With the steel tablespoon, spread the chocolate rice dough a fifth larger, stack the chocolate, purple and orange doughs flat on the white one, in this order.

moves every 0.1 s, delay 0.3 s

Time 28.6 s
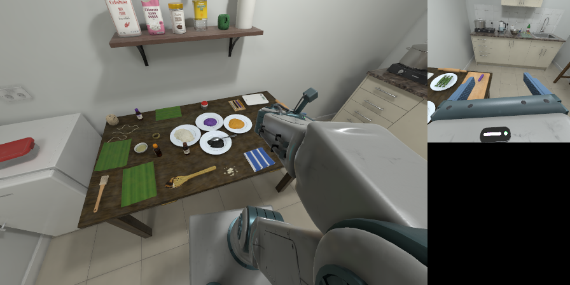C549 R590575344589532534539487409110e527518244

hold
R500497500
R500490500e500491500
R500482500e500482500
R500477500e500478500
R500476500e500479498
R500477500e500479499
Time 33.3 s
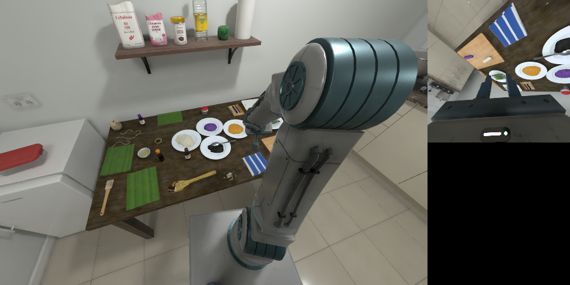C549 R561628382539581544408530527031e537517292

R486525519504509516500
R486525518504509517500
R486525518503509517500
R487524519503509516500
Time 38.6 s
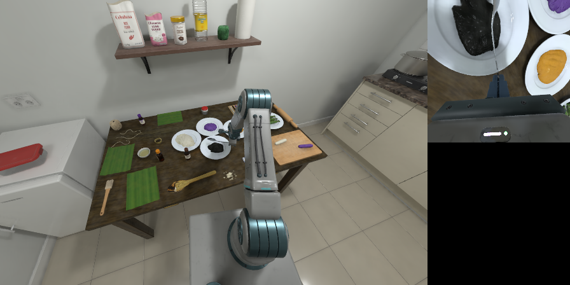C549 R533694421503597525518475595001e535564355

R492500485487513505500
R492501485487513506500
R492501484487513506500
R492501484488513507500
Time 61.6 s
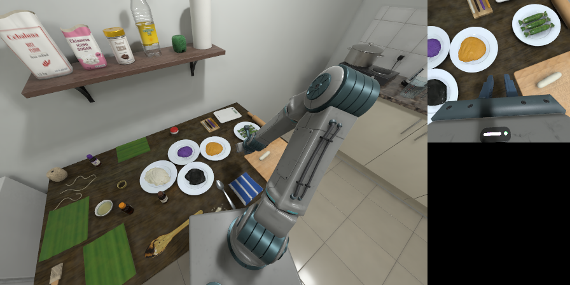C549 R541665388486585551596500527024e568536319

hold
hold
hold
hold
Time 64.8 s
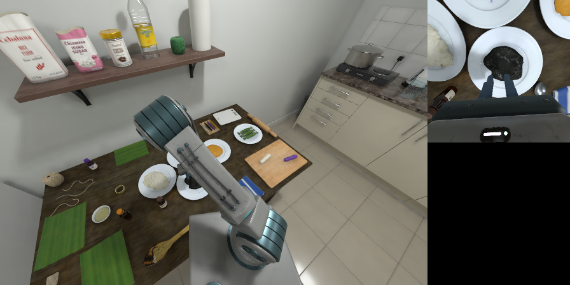C549 R467685351499600500594501535024e474547311

R479524495496500510500
R493522500498500505500
R503516502
R508510503501500500500
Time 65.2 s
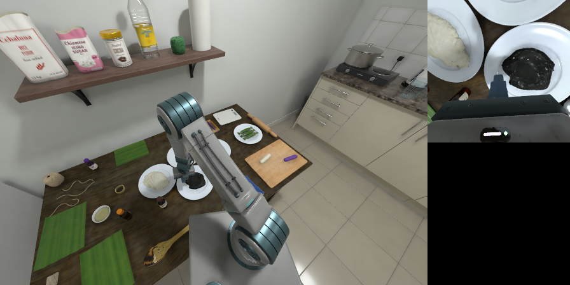C549 R454695348482598493591520535000e480552325

R511506504502500496500
R511504504503500492500
R509503503504500489500
R508502503505500488500
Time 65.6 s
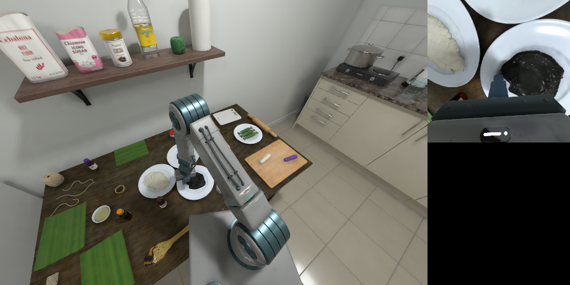C549 R456702349482598493591520535000e483559333

R506502503504500490500
R504503502503500493500
R503503501
hold
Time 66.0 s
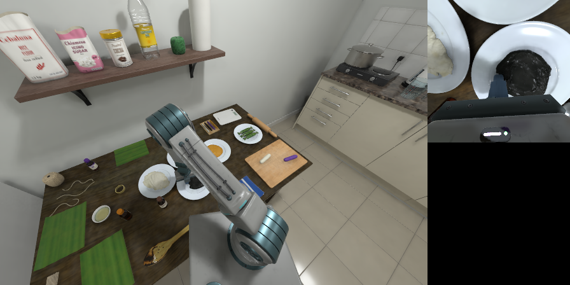C549 R459702350495600498593505536000e472560323

hold
hold
R514501505500500500540
R525501509500500500540
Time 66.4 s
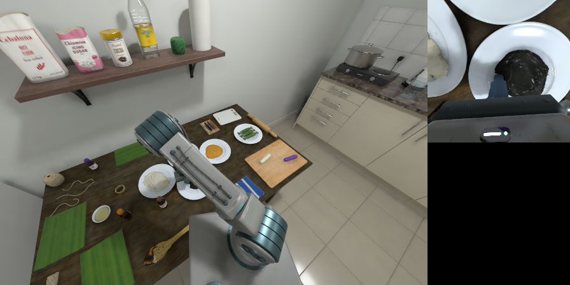C549 R460703350500600500593500536000e466562318

R525501510500501500540
R516500506500500500536
R507500502
hold
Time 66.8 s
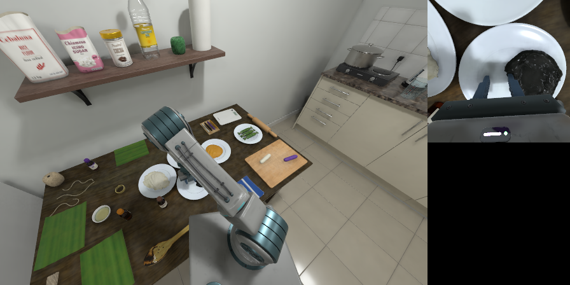C549 R466703353500600500593500536052e469561321

hold
hold
R503501501499500500515
R506501503
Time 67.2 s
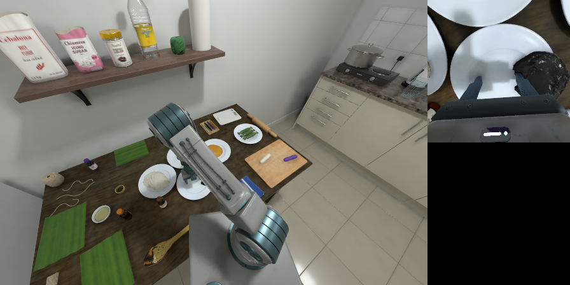C549 R469703354500600500593500536076e473560325

R506501503
hold
hold
hold
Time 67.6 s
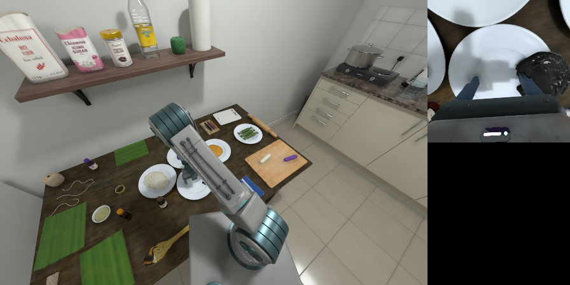C549 R470703354500600500593500536090e473560325

R499490499499499503500
R498479497498497506500
R501473498495495511500
R504474499493494514500
R509476502492494517500
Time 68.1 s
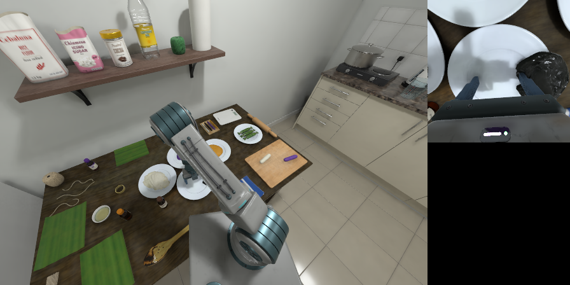C549 R471702354499600499593502537091e475559326

R514479504492494518500
R521486508492496518500
R526491511491498518500
R529494513490500518500
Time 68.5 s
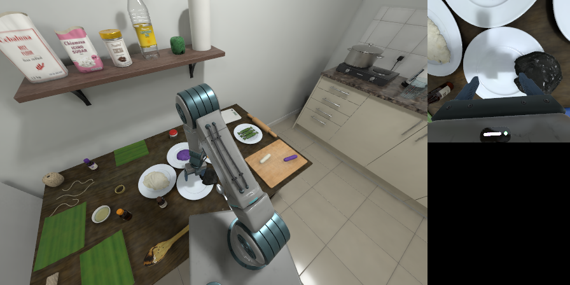C549 R473690354477597488586526543091e501548336

R530494514490500518500
R530494514490500518500
R530494514490500517500
R529495514491500517500
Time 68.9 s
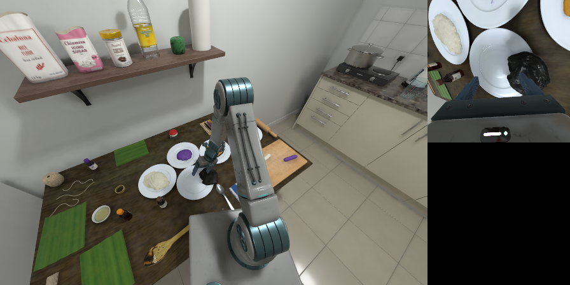C549 R482686358456587477577549541091e518550344

R527497513491500517500
R523503511491500518500
R517509509491500517500
R512510506492500514500
